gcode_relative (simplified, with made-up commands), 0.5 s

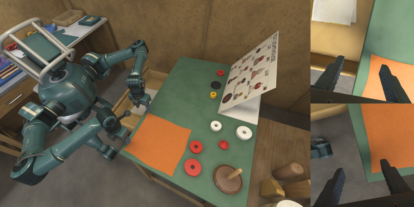R 451 -102 851, -1 0 -100, 100 -1 -1, 60. L 450 102 850, -1 1 -100, 100 -1 -1, 60. Base. Camera 805 -246 1506, -37 49 -79, 88 46 -13

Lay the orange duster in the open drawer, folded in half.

T1 G91 G1 X81.6 Y-16.7 Z-1.6 A0.1 B-0.2 C0.0 S60.2
T2 G91 G1 X84.0 Y-16.8 Z-1.9 A0.1 B-0.1 C0.0 S60.2
